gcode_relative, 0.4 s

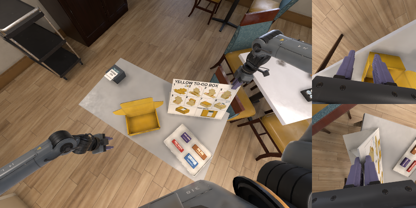R 387 -607 1059, -20 10 -98, -87 45 22, 10. L 343 230 953, -3 -26 -97, 99 -13 0, 40. Base. Head -20 69. Camera 212 -19 1704, 34 -13 -93, -35 -94 0

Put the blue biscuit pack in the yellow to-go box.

T1 G91 G1 X-32.9 Y6.2 Z0.0 A0.0 B0.3 C-5.9 S10.1
